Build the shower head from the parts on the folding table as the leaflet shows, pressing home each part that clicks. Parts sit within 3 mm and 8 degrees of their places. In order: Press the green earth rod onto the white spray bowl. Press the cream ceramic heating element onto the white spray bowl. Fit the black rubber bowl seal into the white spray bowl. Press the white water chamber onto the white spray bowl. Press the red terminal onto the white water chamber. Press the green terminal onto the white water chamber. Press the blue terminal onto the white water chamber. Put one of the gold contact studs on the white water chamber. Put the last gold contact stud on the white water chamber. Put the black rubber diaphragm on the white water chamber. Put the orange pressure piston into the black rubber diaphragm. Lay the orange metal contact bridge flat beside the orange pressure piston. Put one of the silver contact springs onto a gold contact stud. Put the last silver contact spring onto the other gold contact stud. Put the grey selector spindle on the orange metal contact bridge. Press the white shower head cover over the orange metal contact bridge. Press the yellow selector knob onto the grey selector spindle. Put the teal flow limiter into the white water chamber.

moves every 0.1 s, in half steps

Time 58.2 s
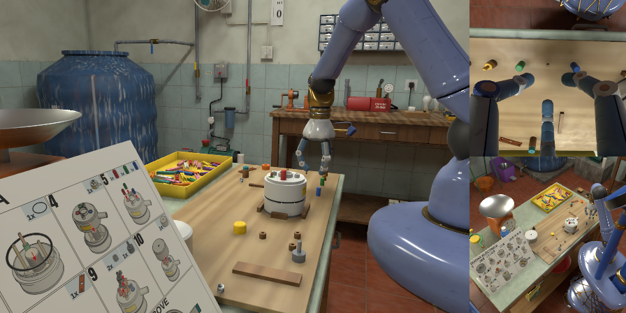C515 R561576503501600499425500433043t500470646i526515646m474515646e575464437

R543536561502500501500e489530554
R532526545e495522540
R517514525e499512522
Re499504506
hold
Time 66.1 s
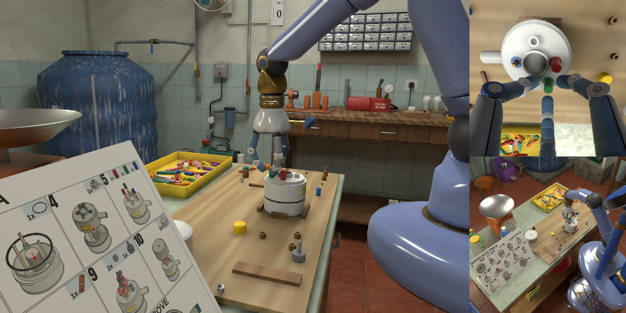C515 R521563458502600500425502434030t500477646i520511646m480511646e574460412

Rm499501500
Rt500499500i501501500
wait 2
R502478501t500497500i503502500m497502500
R508460506t500494500i505503500m495503500
R535464525m495503500
R559484544
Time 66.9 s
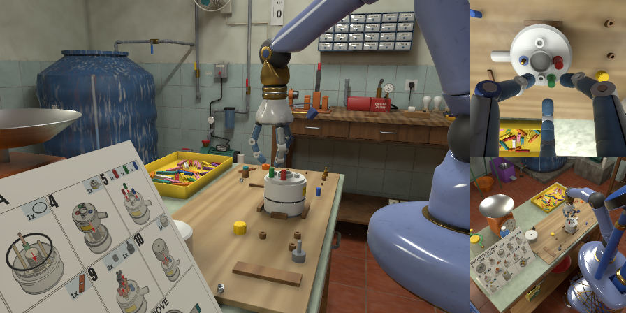C515 R524557460502600501425502433041t500471646i524514646m476514646e578458413

R573504557
R577518559499498502500e515494520
R575530558e507498523
R574536555e501502527
R568542553e493506530
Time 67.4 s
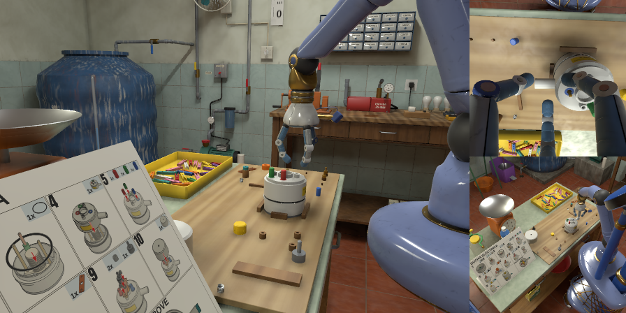C515 R543563476501600500426500433044t500470646i526515646m474515646e582456419

R567548550500500500500e487512534
R560556547
R552562541
R538558528502500501500
R520546514
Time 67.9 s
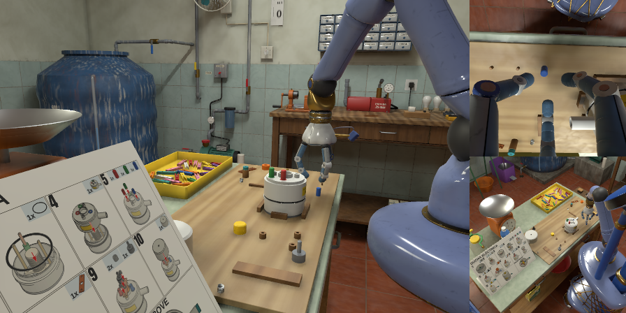C515 R557577487500600499426500433044t500470646i526515646m474515646e577461429

R508526506
hold
R500500500
hold
R500502500t500502500i498499500m502499500
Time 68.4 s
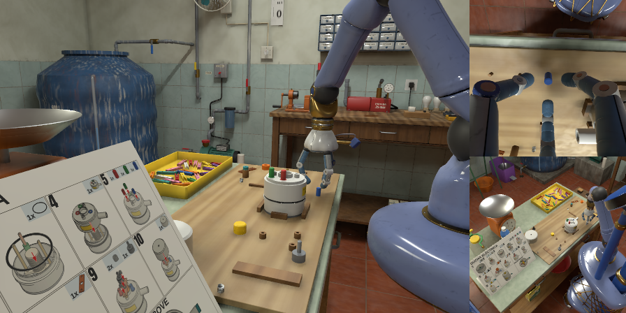C515 R558581488500600500426500433044t500470646i526515646m474515646e576462431

R501512498t500507500i493496500m507496500
R502522496t500511500i490494500m510494500
R501524498t500511500i490494500m510494500
R500520500t500511500i490494500m510494500
R500510500t500501500i497498499m503498499
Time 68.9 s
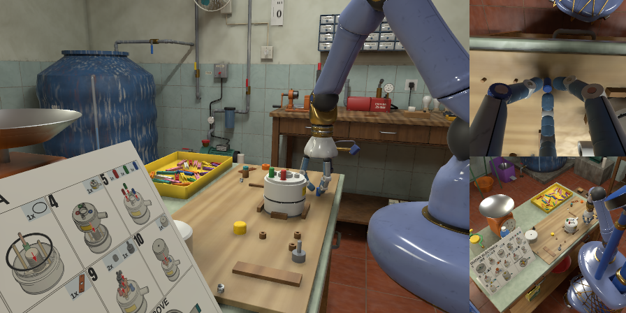C515 R559586488500600500426500433015t500485646i513508647m487508647e574464433

Rt500505498i492496496m508495496
Rt500503500i497498500m503498500
Rt500502499i498499499m503499499
R500500500t500505498i494496497m507496497
Rt500509495i488493492m512493492
